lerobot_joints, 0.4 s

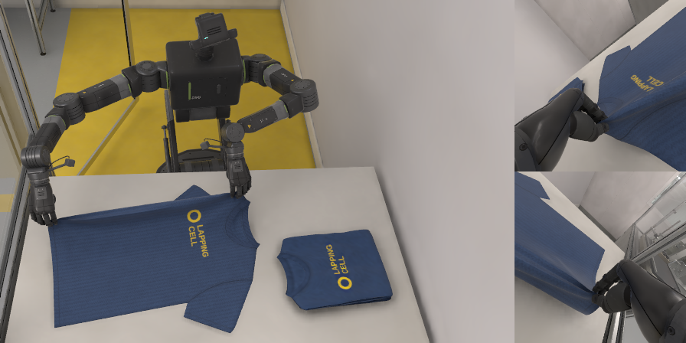R joints 99 66 -71 54 92 -62 -18, 621 -584 917, 9 1 -100, 99 5 9, 1, tips 16 36 125, 22 52 126, 6 51 126, -13 47 122, -27 49 109. L joints 122 20 -105 96 66 -73 84, 595 28 919, 10 1 -100, -99 -4 -10, 1, tips 16 -36 125, 21 -50 126, 4 -52 126, -13 -47 122, -28 -49 109. Torso joints 167. Base. Camera 1776 -247 2465, -62 19 -76, 20 98 8
{"right_j1.pos": 99.0, "right_j2.pos": 65.9, "right_j3.pos": -71.4, "right_j4.pos": 53.7, "right_j5.pos": 91.5, "right_j6.pos": -62.4, "right_j7.pos": -17.9, "right_grip.pos": 1, "right_thumb_x.pos": 15.5, "right_thumb_y.pos": 35.7, "right_thumb_z.pos": 125.0, "right_index_x.pos": 21.7, "right_index_y.pos": 51.8, "right_index_z.pos": 126.1, "right_middle_x.pos": 5.6, "right_middle_y.pos": 51.4, "right_middle_z.pos": 126.1, "right_ring_x.pos": -12.5, "right_ring_y.pos": 46.8, "right_ring_z.pos": 121.5, "right_little_x.pos": -27.2, "right_little_y.pos": 49.0, "right_little_z.pos": 109.2, "left_j1.pos": 121.6, "left_j2.pos": 20.4, "left_j3.pos": -104.6, "left_j4.pos": 96.3, "left_j5.pos": 65.9, "left_j6.pos": -73.0, "left_j7.pos": 84.4, "left_grip.pos": 1, "left_thumb_x.pos": 15.5, "left_thumb_y.pos": -35.6, "left_thumb_z.pos": 125.3, "left_index_x.pos": 21.2, "left_index_y.pos": -50.2, "left_index_z.pos": 125.6, "left_middle_x.pos": 3.6, "left_middle_y.pos": -52.4, "left_middle_z.pos": 125.9, "left_ring_x.pos": -12.8, "left_ring_y.pos": -47.5, "left_ring_z.pos": 121.7, "left_little_x.pos": -27.8, "left_little_y.pos": -48.8, "left_little_z.pos": 109.3, "t1.pos": 167.4, "forward.pos": 0.0, "left.pos": 0.0, "turn_left.pos": 0.0}

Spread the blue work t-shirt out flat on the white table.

{"right_j1.pos": 104.4, "right_j2.pos": 67.3, "right_j3.pos": -69.0, "right_j4.pos": 56.7, "right_j5.pos": 88.8, "right_j6.pos": -66.9, "right_j7.pos": -15.2, "right_grip.pos": 0, "right_thumb_x.pos": 19.1, "right_thumb_y.pos": 72.3, "right_thumb_z.pos": 106.4, "right_index_x.pos": 18.5, "right_index_y.pos": 29.0, "right_index_z.pos": 114.9, "right_middle_x.pos": 4.9, "right_middle_y.pos": 40.7, "right_middle_z.pos": 120.3, "right_ring_x.pos": -12.5, "right_ring_y.pos": 47.0, "right_ring_z.pos": 121.1, "right_little_x.pos": -27.2, "right_little_y.pos": 49.0, "right_little_z.pos": 109.2, "left_j1.pos": 127.0, "left_j2.pos": 21.3, "left_j3.pos": -102.0, "left_j4.pos": 96.3, "left_j5.pos": 68.9, "left_j6.pos": -75.3, "left_j7.pos": 81.1, "left_grip.pos": 0, "left_thumb_x.pos": 19.3, "left_thumb_y.pos": -73.1, "left_thumb_z.pos": 107.4, "left_index_x.pos": 18.7, "left_index_y.pos": -30.0, "left_index_z.pos": 116.5, "left_middle_x.pos": 4.7, "left_middle_y.pos": -41.5, "left_middle_z.pos": 119.9, "left_ring_x.pos": -12.5, "left_ring_y.pos": -47.0, "left_ring_z.pos": 122.1, "left_little_x.pos": -28.0, "left_little_y.pos": -49.0, "left_little_z.pos": 109.2, "t1.pos": 168.7, "forward.pos": 0.0, "left.pos": -0.1, "turn_left.pos": 0.0}
